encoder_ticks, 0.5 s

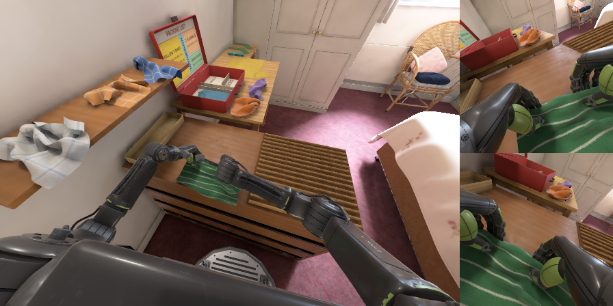R joints 46 0 -77 83 9 -74 92, 470 145 719, 3 31 -95, 99 -10 0, 11, tips 15 36 123, 21 62 125, 4 61 125, -13 63 121, -27 59 109. L joints 9 35 -9 101 47 -61 12, 489 255 725, 1 -31 -95, -99 11 -5, 11, tips 16 -34 124, 21 -60 125, 4 -60 125, -13 -63 122, -28 -58 110. Torso joints 349. Base. Head 12 50. Camera 97 18 1313, 63 13 -77, 21 -98 0
2575,2050,1174,2997,2155,1201,3090,11,15,36,123,21,62,125,4,61,125,-13,63,121,-27,59,109,2151,2441,1950,3202,2579,1349,2182,11,16,-34,124,21,-60,125,4,-60,125,-13,-63,122,-28,-58,110,349,0,0,2048,2184,2617

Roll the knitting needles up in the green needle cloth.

2597,2039,1221,2955,2274,1193,3033,0,16,43,121,20,54,124,4,59,124,-13,63,121,-27,58,109,2238,2441,1909,3153,2594,1231,2219,0,16,-38,123,21,-58,125,4,-58,124,-13,-62,122,-27,-57,109,350,0,0,2048,2182,2617
